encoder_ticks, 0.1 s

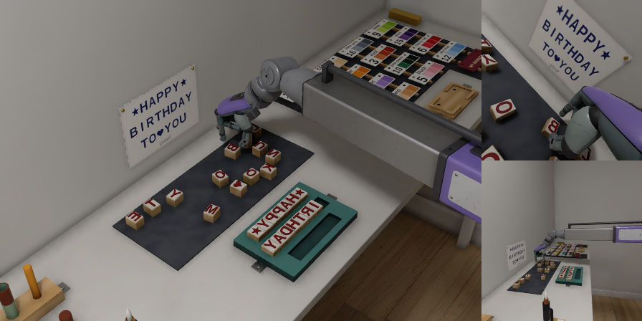R joints 1 88 291 15 -53 -25, 923 31 851, 0 0 -100, 95 31 0, 18, tips 15 22 122, 15 73 123, 6 36 86, -9 31 78, -18 32 70. Torso joints 584. Base. Camera 38 776 1743, 58 -51 -64, -67 -74 -2
2063,3046,291,2213,1443,1769,18,15,22,122,15,73,123,6,36,86,-9,31,78,-18,32,70,584,0,0,2048

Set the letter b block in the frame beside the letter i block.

2063,3046,291,2215,1441,1764,17,16,21,122,16,73,123,7,36,86,-8,31,78,-18,32,70,584,0,0,2048
